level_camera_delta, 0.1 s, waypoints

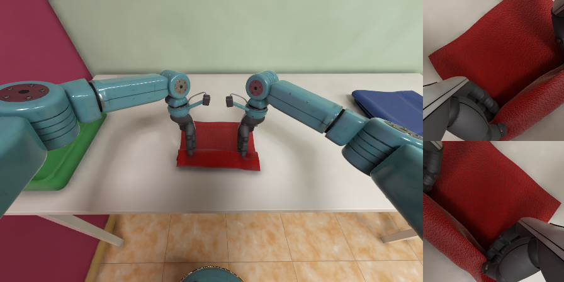R 104 455 328, -9 66 -75, 0 75 66, 2, tips 16 39 123, 21 57 124, 5 56 123. L -70 455 334, 9 65 -75, 0 -76 -66, 10, tips 16 -35 123, 22 -59 124, 5 -60 124. Base. Head 0 50. Camera 1292, 0 77 64, 100 0 0

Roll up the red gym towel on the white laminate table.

R500503502505500500498t501511496i500494498m500499500 L500503501505499500490t501488496i499506498m500502499 B500500500 E499500
